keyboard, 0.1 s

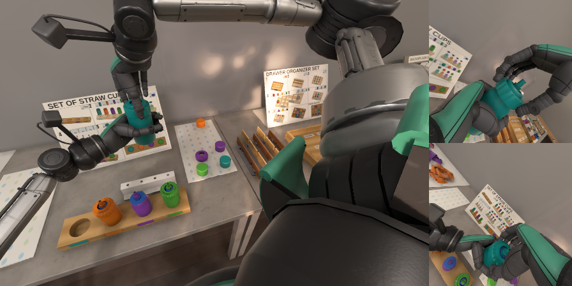R -189 223 360, -2 100 -5, -62 2 78, 52, tips 14 14 125, 21 80 125, 4 82 126, -13 76 122, -28 76 109. L -147 277 375, 97 5 23, 23 0 -97, 11, tips 15 -26 122, 22 -60 125, 5 -45 119, -12 -51 121, -27 -63 108. Base. Head -44 42. Camera 613, 1 68 73, 100 -1 0

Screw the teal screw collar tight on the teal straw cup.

R> a1 w1 e9 x15 thumb 0 -4 0 index 1 2 0 middle 0 3 1 L> a1 w1 q1 x11
